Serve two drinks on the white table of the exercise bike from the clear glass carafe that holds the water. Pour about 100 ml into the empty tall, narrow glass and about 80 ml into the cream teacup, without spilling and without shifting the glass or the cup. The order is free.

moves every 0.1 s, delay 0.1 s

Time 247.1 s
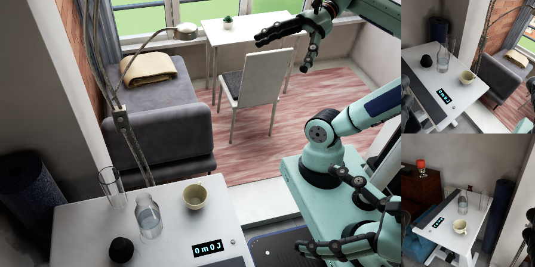C548 R559631452425538445441501581152t500408677i515590678m485590678e662622420 L561643329431548554547473584152t500592677i515409678m485409678e690643277

hold
L496503502t500496500i500504500m500504500
L489507505499499500500t500493500i500508500m500508500
L479514510498498500500t500490500i500510500m500510500
L470521514497498500500t500490500i500510500m500510500
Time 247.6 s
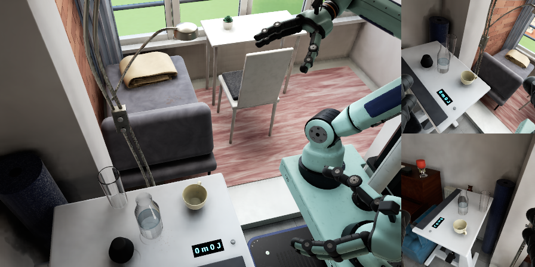C548 R559631452425538445441501581152t500408677i515590678m485590678e662623420 L557646331430549553546474585144t500585677i515418678m485418678e688640278

L464526517497497499500t500491500i500509500m500509500
L461529518496497500500t500493500i500504500m500504500
L459531518496496500500t500501500i500503500m500503500
L459532519496496500500t500501500
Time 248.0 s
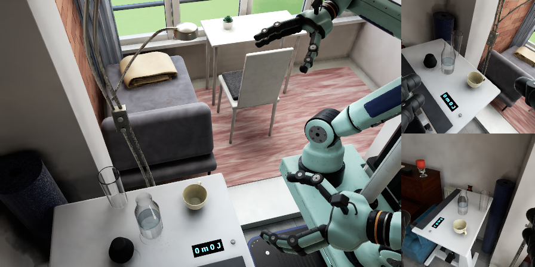C548 R559631452425538445441501581152t500408677i515590678m485590678e662623420 L541657338429552548543478588128t500576677i515426678m485426678e676629283

L459533518496496500500t500499500
L460534518496497501500t500498500i500502500m500502500
L460533518496497501500t500491501i500507501m500507501
L460534518496496500500t500499500i500500499m500500499
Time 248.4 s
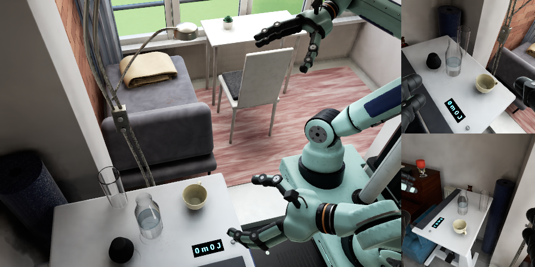C548 R559631452425538445441501581152t500408677i515590678m485590678e662623420 L524671345427555541539484591122t500574677i515429679m485429679e658618291

L464531516496496500500t500495500i500503500m500503500
L469527513497497500500t500503499i500497499m500497499
L473523511498497501500
L475522510497497501500i500497500m500497500
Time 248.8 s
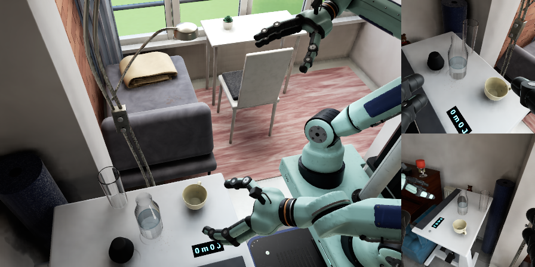C548 R559631452425538445441501581152t500408677i515590678m485590678e662623420 L510683351426557536535487593122t500573677i515429678m485429678e641612301

L475522510497498501500
L475521511497498500500
L472525510497497500500
L467529514496496500500
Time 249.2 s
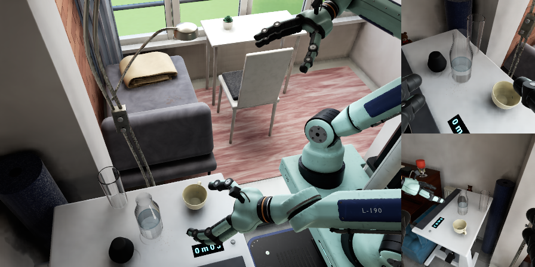C548 R559631452425538445441501581152t500408677i515590678m485590678e662623420 L499693355425559531532492594125t500574677i515427678m485427678e626610310

L463532514495496500500
L464530514495496500500
L469527510496496500500
L477519508497497501500
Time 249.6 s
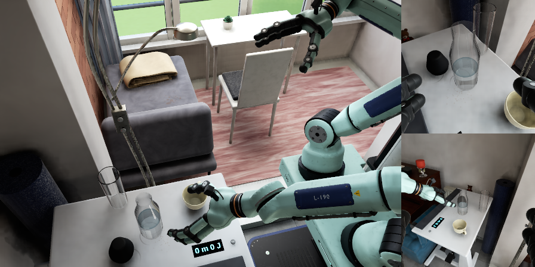C548 R559631452425538445441501581152t500408677i515590678m485590678e662623420 L486704360425561523527497596125t500574677i515427678m485427678e611611320

L486511504498498501500
L494504502
hold
L500500500
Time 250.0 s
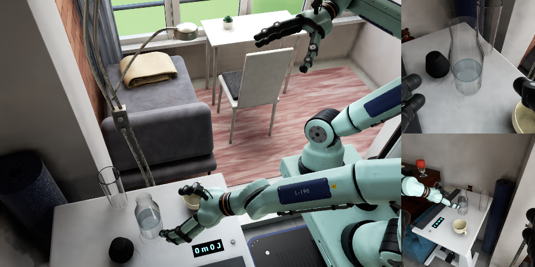C548 R559631452425538445441501581152t500408677i515590678m485590678e662623420 L481708361424561520525500597125t500574677i515427678m485427678e603613326

hold
Lt500497500i500501500m500501500
L497502500t500494500i500504500m500504500
L493505501t500494500i500505500m500505500
L488510502t500497500i500505500m500505500
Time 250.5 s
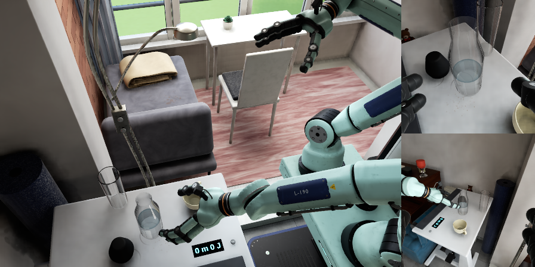C548 R559631452425538445441501581152t500408677i515590678m485590678e662622420 L480709361423561520525500597117t500569677i515430678m485430678e601614326

L483514504i500505500m500505500
L479517505i500505500m500505500
L475519507500500500500t500498500i500505500m500505500
L474521507t500497500i500505500m500505500
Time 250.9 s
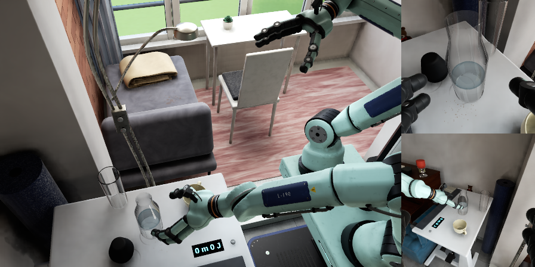C548 R559631452425538445441501581152t500408677i515590678m485590678e662623420 L471716364424562520525500597110t500568677i515436678m485436678e591619328

L475521506t500497500i500505500m500505500
L479518505t500497500i500505500m500505500
L482515505t500497500i500505500m500505500
L486511504t500496500i500505500m500505500
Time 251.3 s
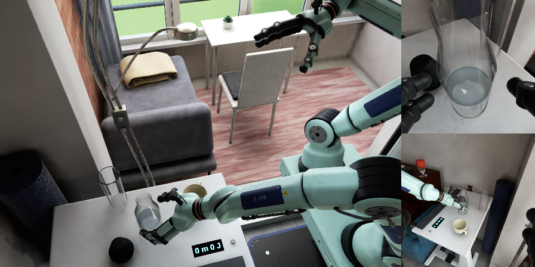C548 R559631452425538445441501581152t500408677i515590678m485590678e662623420 L462724366424562520525500597100t500564677i515442678m485442678e580625330

L490508503t500496500i500505500m500505500
L493505501t500496500i500505500m500505500
L495504501t500496500i500505500m500505500
L497502501t500496500i500505500m500505500
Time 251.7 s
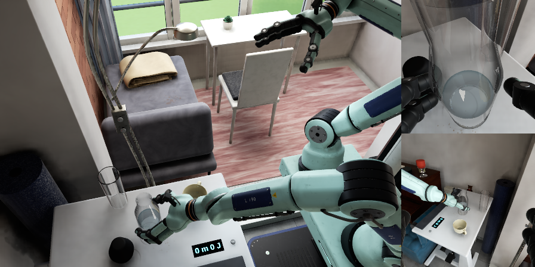C548 R559631452425538445441501581152t500408677i515590678m485590678e662623420 L459727367424562520525500597091t500560677i515447678m485447678e577627331

L499501501t500496500i500505500m500505500
Lt500496500i500505500m500505500
L500500500t500496500i500505500m500505500
Lt500495500i500505500m500505500
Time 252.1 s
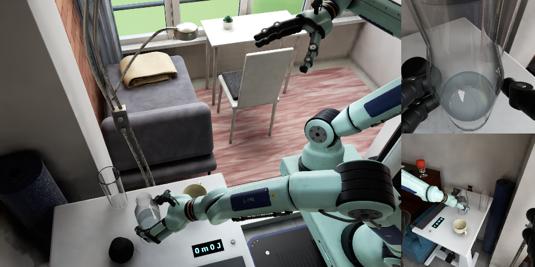C548 R559631452425538445441501581152t500408677i515590678m485590678e662622420 L458727367424561520525500597079t500555677i515453678m485453678e576628331

Lt500495500i500505500m500501500
Lt500495500i500505500
Lt500495500i500501500m500499500
Lt500495500i500499500
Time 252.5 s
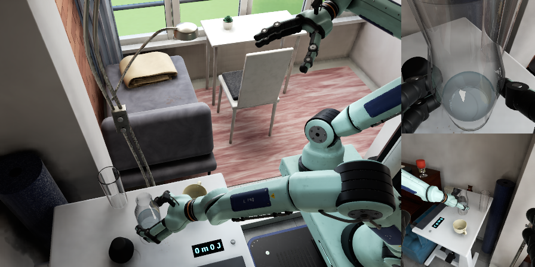C548 R559631452425538445441501581152t500408677i515590678m485590678e662622420 L458727367424561520525500597072t500549677i515457678m485454678e576628331

Lt500495500i500499500
Lt500498500i500502500m500502500
Lt500486497i500513498m500512498
Lt500475494i500522496m500522497
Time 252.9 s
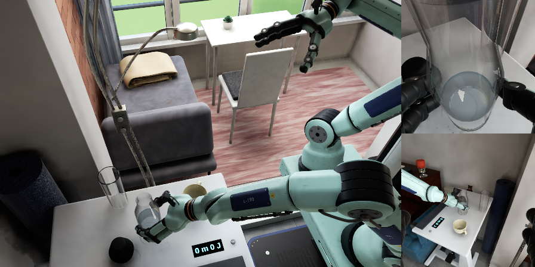C548 R559631452425538445441501581152t500408677i515590678m485590678e662622420 L458727367424561520525500597068t500545677i515456678m485454678e576628331

Lt500468491i500526494m500525495
hold
Lt500467491i500527494m500526495
Lt500468491
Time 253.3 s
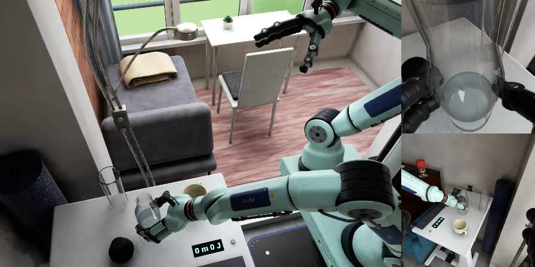C548 R559631452425538445441501581152t500408677i515590678m485590678e662623420 L458727367424562520525500597065t500544676i515458678m485455678e576628331

hold
hold
L499493500
L498484500
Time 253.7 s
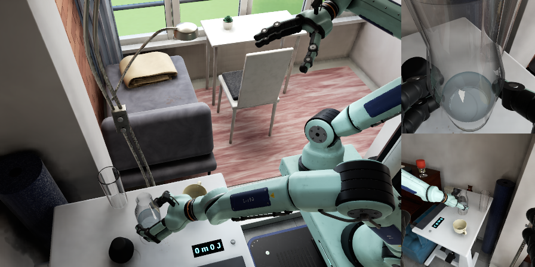C548 R559631452425538445441501581152t500408677i515590678m485590678e662623420 L458727367424562520525500597065t500544676i515458678m485456678e576628331

L495472500498500501500
L492464499495501501500
L488458500493501501500
L484455500491502501500
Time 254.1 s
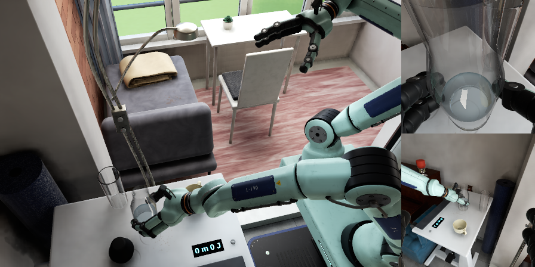C548 R559631452425538445441501581152t500408677i515590678m485590678e662623420 L455716367424562518526504597065t500544676i515458678m485456678e580625336

L479455500488502502500
L475455499484502503500
L472460500483503503500
L471465500482503504500
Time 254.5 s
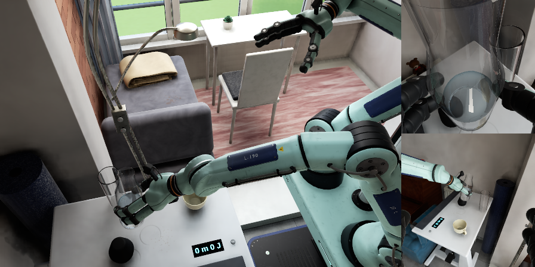C548 R559631452425538445441501581152t500408677i515590678m485590678e662623420 L446698366423563509529522593065t500544676i515458678m485456678e584624352

L472473499482503504500
L473480499482503505500
L474486499482503505500
L474492499482503505500
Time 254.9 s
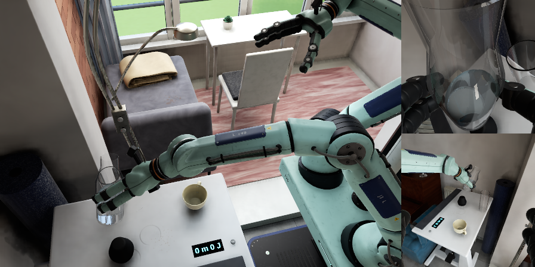C548 R559631452425538445441501581152t500408677i515590678m485590678e662623420 L433688366419559496532549581065t500544676i515458678m485456678e577633366

L475498499482503505500
L477503499482503506500
L479507499482504506500
L482511500483504506500
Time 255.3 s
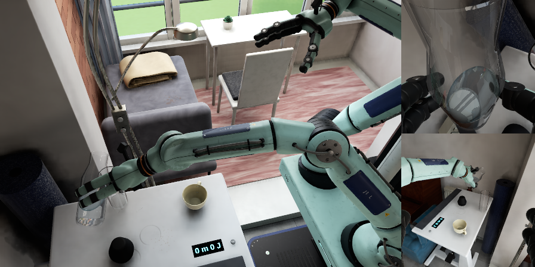C548 R559631452425538445441501581152t500408677i515590678m485590678e662623420 L424688365416552487532568566065t500544676i515458678m485456678e572641372

L484516499483503506500
L487519500483503506500
L491518500485503506500
L495517500487502505500
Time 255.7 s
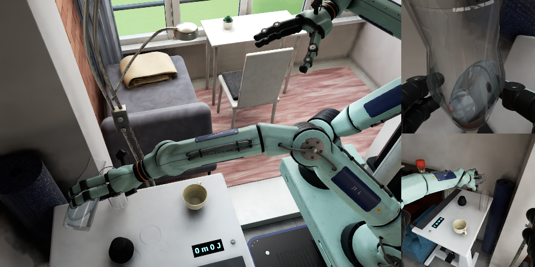C548 R559631452425538445441501581152t500408677i515590678m485590678e662623420 L416696365411540480528585544065t500544676i515458678m485456678e567654382

L498514500490502504500
L500510501493501503500
L501505499
hold
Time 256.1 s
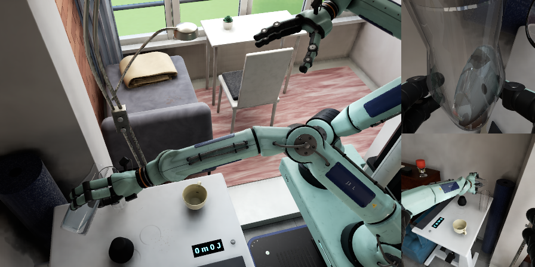C548 R559631452425538445441501581152t500408677i515590678m485590678e662623420 L416701365409534478526590535065t500545676i515458678m485456678e566660388

hold
L500498500499500500500
hold
hold
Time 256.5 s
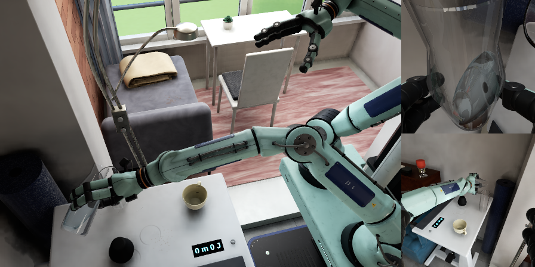C548 R559631452425538445441501581152t500408677i515590678m485590678e662623420 L416700365409534477525591534065t500545676i515458678m485456678e566660388

L501499500498500501500
L501499499495500502500
L500500499492500503500
L500499498491500504500
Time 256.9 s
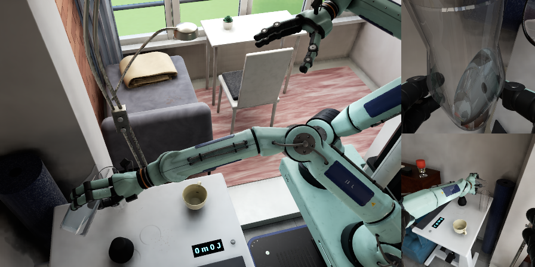C548 R559631452425538445441501581152t500408677i515590678m485590678e662623420 L416700364408531476524593528065t500545676i515458678m485456678e567663391

L500499497490500504500
L500499496490500503500
L499499497491500503500
L499498498493500503500
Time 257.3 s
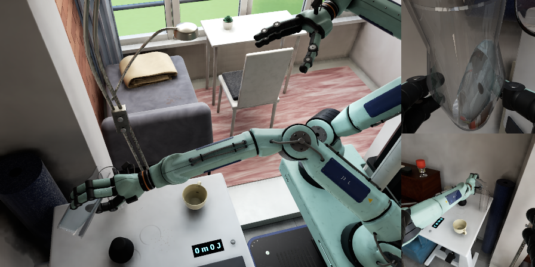C548 R559631452425538445441501581152t500408677i515590678m485590678e662623420 L415700363407524473520597517065t500545676i515459678m485456678e567669395

L500498499494500503500
L500498499495500502500
L500498499496500502500
L500497499497500502500
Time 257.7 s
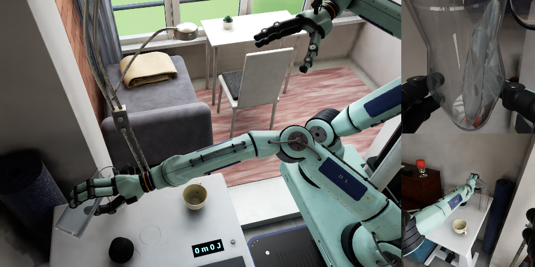C548 R559631452425538445441501581152t500408677i515590678m485590678e662623420 L415700363406519471517598509065t500545676i515459678m485456678e567675399

L501497500498499501500
L501497500498499501500
L501497500
L501498500498500500500
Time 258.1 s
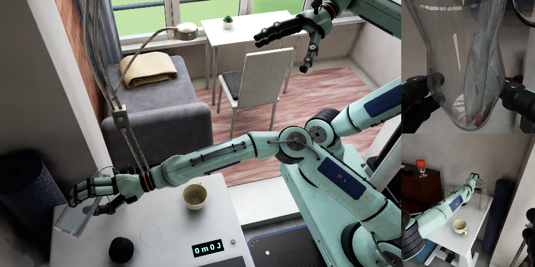C548 R559631452425538445441501581152t500408677i515590678m485590678e662623420 L415699362406516470515599506065t500545676i515459678m485456678e567678400

hold
hold
L500498500499500501500
hold
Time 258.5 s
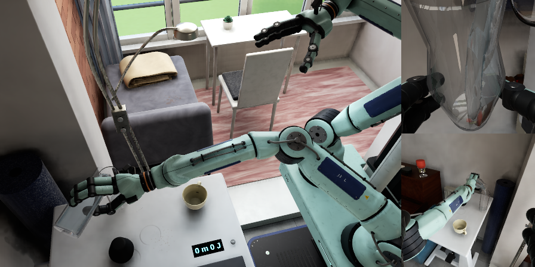C548 R559631452425538445441501581152t500408677i515590678m485590678e662623420 L415699363406516470515599505065t500545676i515459678m485456678e567678400

hold
L501497500
hold
L501498500499500500500
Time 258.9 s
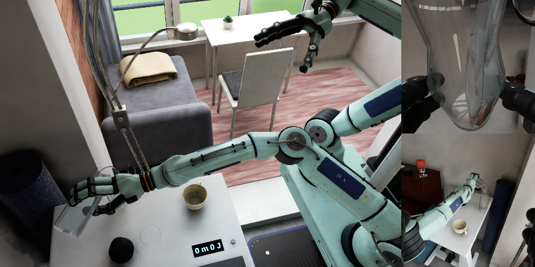C548 R559631452425538445441501581152t500408677i515590678m485590678e662622420 L415698363406515470514599504065t500545676i515459678m485456678e567679401

hold
L500498500
L500498500499500501500
hold
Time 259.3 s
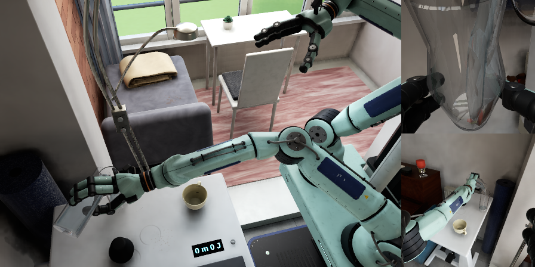C548 R559631452425538445441501581152t500408677i515590678m485590678e662622420 L415698362406514469514599503065t500545676i515459678m485456678e567680401

hold
hold
L501499500
hold
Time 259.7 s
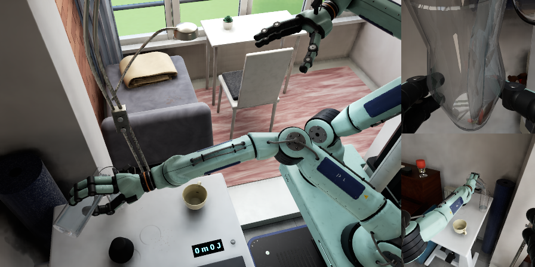C548 R559631452425538445441501581152t500408677i515590678m485590678e662623420 L415698362406514469514599503065t500545676i515459678m485456678e567680401

hold
hold
L501498500499500500500
hold
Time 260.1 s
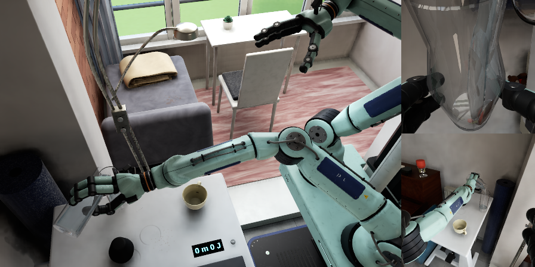C548 R559631452425538445441501581152t500408677i515590678m485590678e662623420 L415698363406514469514599502065t500545676i515459678m485456678e567680401

hold
L500498500
hold
hold
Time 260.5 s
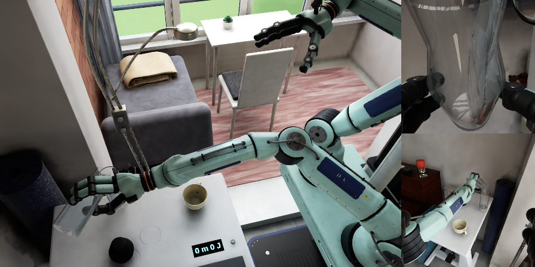C548 R559631452425538445441501581152t500408677i515590678m485590678e662623420 L415698363406514469514599502065t500545676i515459678m485456678e567680401

hold
hold
L501498500499500501500
hold
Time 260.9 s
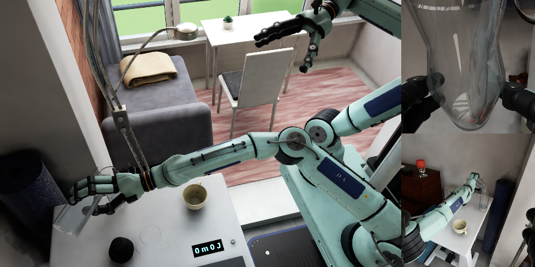C548 R559631452425538445441501581152t500408677i515590678m485590678e662622420 L415697363406513469513599501065t500545676i515459678m485456678e567681402

L500498501499500500500
L500498500499500500500
hold
L501501499502500500500
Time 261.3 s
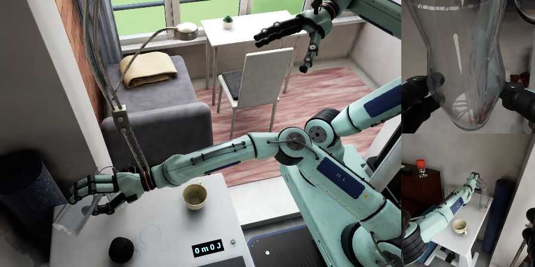C548 R559631452425538445441501581152t500408677i515590678m485590678e662623420 L415697363406513469513599500065t500545676i515459678m485456678e567681402

L500503500504500499500
L500505499507500497500
L500506500509500496500
L501503501511500496500
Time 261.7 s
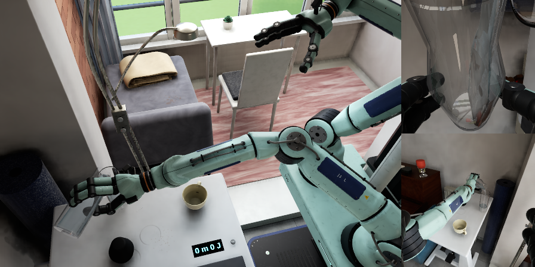C548 R559631452425538445441501581152t500408677i515590678m485590678e662623420 L415699362406517470516598507065t500545676i515459678m485456678e567678400

L502501503511500496500
L502498504511501496500
L502499504510501496500
L502499503509500496500
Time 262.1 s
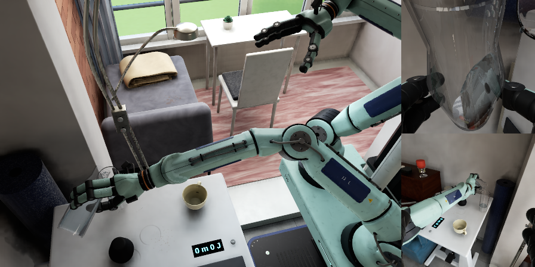C548 R559631452425538445441501581152t500408677i515590678m485590678e662622420 L415700364407528474521595524065t500545676i515458678m485456678e567666393

L502499502509500496500
L505497500509501496500
L511497500508503497500
L524498502507507497500
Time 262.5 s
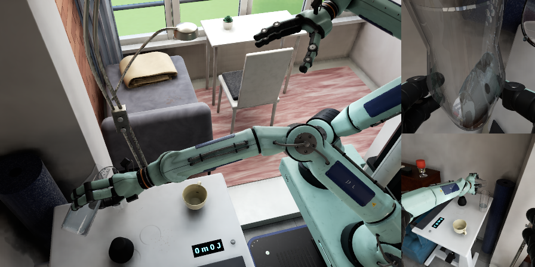C548 R559631452426538445441501581152t500408677i515590678m485590678e662622420 L418700364409535479526590535065t500545676i515458678m485456678e568657387

L535500504506510497500
L543502504505512498500
L547507505503513498500
L548512506502514498500
